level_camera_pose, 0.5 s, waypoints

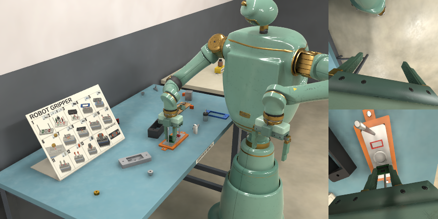R 16 810 1467, -1 100 -2, 86 0 -51, 31. L 368 659 1082, -1 100 0, 69 0 -72, 110. Base. Camera 845, -1 41 91, 100 2 0
R504703617499600498586500449031 L592665521499600500569500428110 B500500500

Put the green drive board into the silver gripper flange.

R504702617499600498586500449042
